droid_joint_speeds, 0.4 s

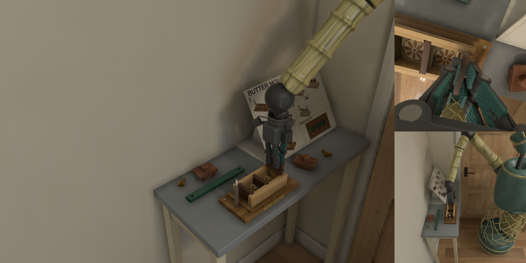R joints 140 10 26 113 -41 -39 64, 663 -80 113, 0 -2 -100, -27 -96 2, 11. Torso joints 643. Camera 301 778 805, 53 -66 -53, -80 -59 -6

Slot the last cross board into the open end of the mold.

[-0.03, -0.02, -0.02, 0.00, -0.01, 0.04, 0.01, 1.00, 0.000]
